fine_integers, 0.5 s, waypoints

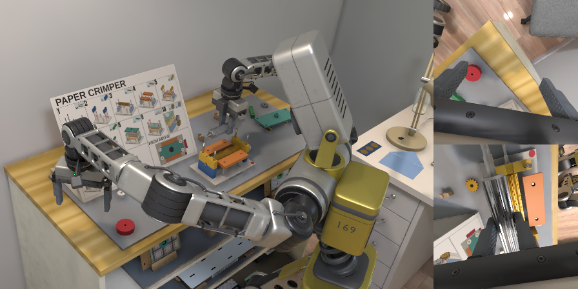R 402 -223 155, 1 1 -100, -94 33 -1, 27. L 539 324 170, 0 0 -100, 94 34 0, 110. Base. Camera -96 1053 1016, 31 -77 -56, -89 -44 10
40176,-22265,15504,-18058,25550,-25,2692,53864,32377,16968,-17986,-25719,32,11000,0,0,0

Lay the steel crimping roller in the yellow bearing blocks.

38628,-20574,12379,-18069,25552,71,0,53830,32370,16989,-17988,-25721,30,11000,-10,-1,2
